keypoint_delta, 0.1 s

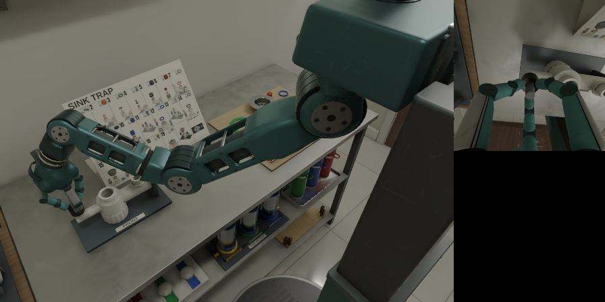R -411 645 507, 1 100 0, 95 -1 31, 25, tips 0 -20 152, 19 11 153, -18 10 152. Base. Camera 783, -1 68 73, 100 2 0

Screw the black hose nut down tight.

R500499500515500484484500516t500499499i497498499m499500500 B500500500
